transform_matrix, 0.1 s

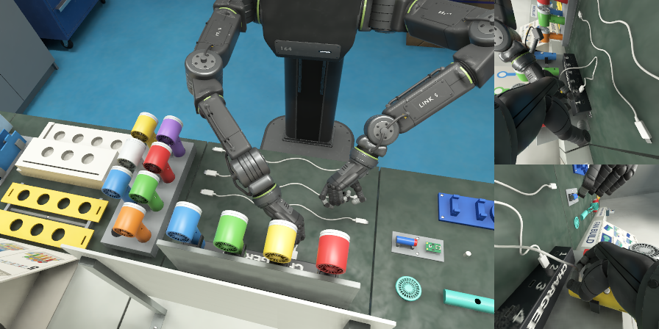R 716 46 906, 64 -1 -76, 1 100 -1, 0, tips 17 33 88, 16 44 88, 6 36 58, -8 34 52, -17 34 47. L 594 162 901, 60 24 -77, -38 93 0, 27, tips 13 -12 91, 13 -67 91, 5 -37 62, -8 -34 56, -18 -33 50. Base. Camera 1002 109 1701, -51 -21 -83, -24 97 -10
right matrix: -0.764 0.007 0.645 0.716 0.000 1.000 -0.010 0.046 -0.645 -0.007 -0.764 0.906; gripper: 0.000; thumb: 0.017 0.033 0.088; index: 0.016 0.044 0.088; middle: 0.006 0.036 0.058; ring: -0.008 0.034 0.052; little: -0.017 0.034 0.047
left matrix: -0.708 -0.379 0.595 0.594 -0.293 0.925 0.241 0.162 -0.642 -0.003 -0.766 0.901; gripper: 0.027; thumb: 0.013 -0.012 0.091; index: 0.013 -0.067 0.091; middle: 0.005 -0.037 0.062; ring: -0.008 -0.034 0.056; little: -0.018 -0.033 0.050
base: 0.000 0.000 0.000

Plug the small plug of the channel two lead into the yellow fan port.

right matrix: -0.764 0.012 0.645 0.719 0.006 1.000 -0.012 0.044 -0.645 -0.005 -0.764 0.905; thumb: 0.015 0.028 0.091; index: 0.015 0.050 0.091; middle: 0.006 0.036 0.059; ring: -0.008 0.034 0.053; little: -0.017 0.034 0.048
left matrix: -0.693 -0.427 0.581 0.595 -0.330 0.904 0.271 0.165 -0.641 -0.004 -0.767 0.898; index: 0.013 -0.068 0.091; middle: 0.005 -0.036 0.062
